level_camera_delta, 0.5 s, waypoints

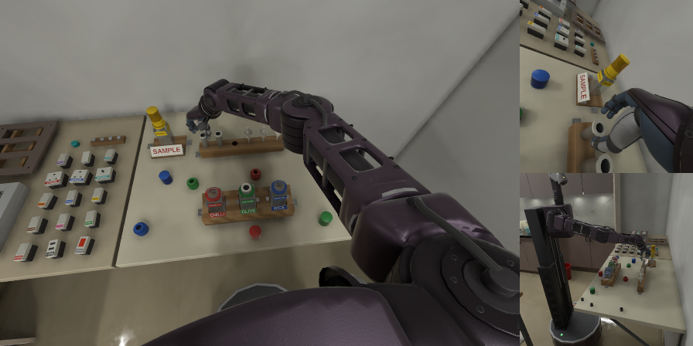R -190 545 501, -1 100 -1, -86 0 52, 40, tips 12 13 105, 20 65 105, 5 66 105, -8 34 56, -18 33 50. Base. Head -19 58. Camera 660, 0 84 54, 100 0 0

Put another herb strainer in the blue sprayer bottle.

R500509500500500500482t500509500i500490500m500490500r500500500l500500500 B500501500 E501500
